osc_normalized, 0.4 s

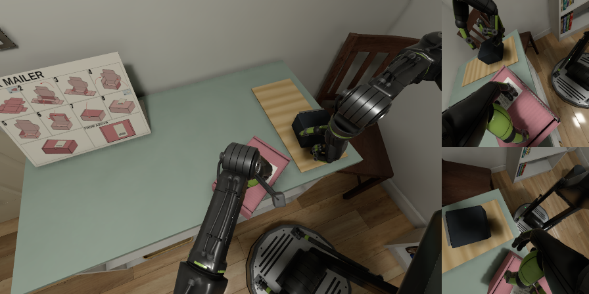R 371 -164 968, 61 -3 -79, -79 -11 -61, 51, tips 14 14 124, 24 80 125, 6 80 125, -10 40 66, -22 39 59. L 418 30 895, 3 24 -97, 9 97 24, 73, tips 15 -3 124, 26 -92 125, 7 -89 125, -10 -40 66, -21 -39 60. Base. Camera 344 233 1471, 35 -35 -87, -71 -71 0

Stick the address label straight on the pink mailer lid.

[0.002, 0.003, 0.000, 0.000, 0.000, 0.000, -0.07, 0.000, 0.000, 0.000, 0.000, 0.000, 0.000, 0.000, 0.000, 0.000, 0.000, 0.000, 0.000, 0.000, 0.000, 0.000, 0.251, 0.045, 0.000, 0.000, 0.000, 0.000, -0.49, 0.000, 0.000, 0.000, -0.006, 0.006, 0.002, 0.000, -0.005, 0.004, 0.000, 0.000, 0.000, 0.000, 0.000, 0.000, 0.000, 0.000, 0.000]
